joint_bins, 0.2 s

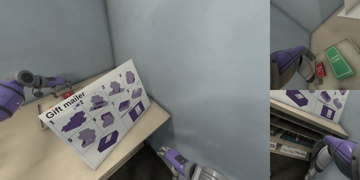R joints 5 54 -40 126 12 -39 34, 256 -133 750, -7 12 -99, 87 50 0, 96, tips 15 -12 123, 21 105 124, 4 106 126, -13 107 122. L joints 46 56 -15 73 69 -54 -41, 550 480 892, 13 21 -97, -89 46 -2, 72, tips 15 -3 124, 21 -91 126, 4 -91 125, -12 -91 121. Torso joints 468. Base. Camera 149 7 1358, 70 6 -72, 9 -100 0

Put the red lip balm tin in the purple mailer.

128 128 128 128 128 128 128 255 128 128 128 128 128 128 128 128 128 128 128 128 148 117 121 98 139 125 76 192 128 128 128 128 128 128 128 128 128 128 128 128 128 128 128 128
